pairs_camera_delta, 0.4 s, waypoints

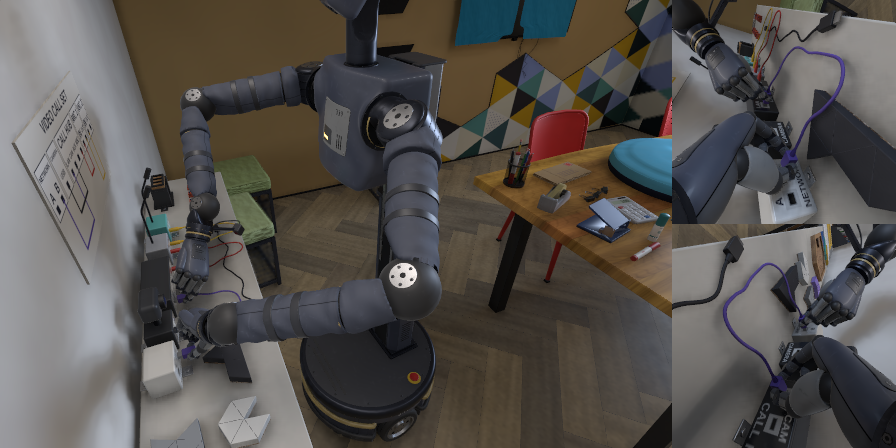R -371 175 936, -50 82 28, 42 51 -75, 4, tips 16 33 124, 16 60 126, 7 45 63, -10 43 56, -22 42 51. L -307 267 803, -53 77 35, 33 56 -76, 4, tips 17 -35 124, 16 -61 126, 7 -45 63, -10 -43 56, -22 -42 51. Base. Camera 710, -2 -82 -57

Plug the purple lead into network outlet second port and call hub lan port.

R: position x=-4 y=+0 z=-1 rotation rx=+0.0 ry=+0.0 rz=+0.1 grip=-4 thumb thumb_x=+2 thumb_y=+32 thumb_z=-15 index index_x=+6 index_y=-33 index_z=-17 middle middle_x=+0 middle_y=+0 middle_z=+0 ring ring_x=+0 ring_y=+0 ring_z=+0 little little_x=+1 little_y=-1 little_z=+0 | L: position x=-3 y=+2 z=-3 rotation rx=-0.1 ry=-0.2 rz=+0.0 grip=-3 thumb thumb_x=+3 thumb_y=-31 thumb_z=-14 index index_x=+7 index_y=+32 index_z=-15 middle middle_x=+0 middle_y=+0 middle_z=+0 ring ring_x=+0 ring_y=+0 ring_z=+0 little little_x=+0 little_y=+0 little_z=+1 | base forward=+0 left=+0 turn_left=+0.0
